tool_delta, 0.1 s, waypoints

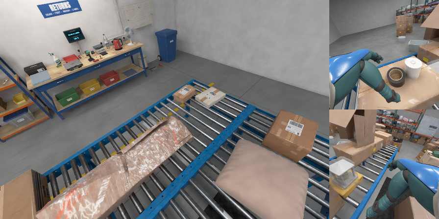R 292 714 -2318, 33 88 -34, -71 0 -71, 96, tips 15 -26 115, 21 119 116, 4 120 117. L 780 640 -2320, -33 85 -40, -68 8 73, 96, tips 15 17 120, 21 -111 122, 4 -111 123. Base. Camera 2012, -7 69 72, 99 10 0

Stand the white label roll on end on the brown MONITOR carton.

done
